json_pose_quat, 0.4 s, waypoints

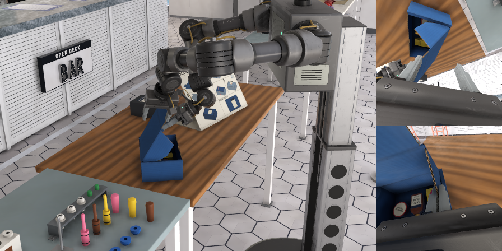R 556 -109 131, 83 7 -55, 7 -100 -3, 2. L 579 131 267, 24 -45 -86, 96 22 15, 73. Base. Camera 499 1785 924, -2 -92 -39, -100 2 -1
{"right": {"position": [0.556, -0.109, 0.131], "rotation": [0.028, -0.879, -0.023, -0.475], "gripper": 0.002}, "left": {"position": [0.579, 0.131, 0.267], "rotation": [0.244, 0.617, 0.741, -0.099], "gripper": 0.073}, "base": [0.000, 0.000, 0.000]}

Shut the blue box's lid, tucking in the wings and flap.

{"right": {"position": [0.557, -0.110, 0.130], "rotation": [0.031, -0.879, -0.022, -0.475], "gripper": 0.000}, "left": {"position": [0.598, 0.030, 0.278], "rotation": [0.145, 0.648, 0.737, -0.126], "gripper": 0.074}}
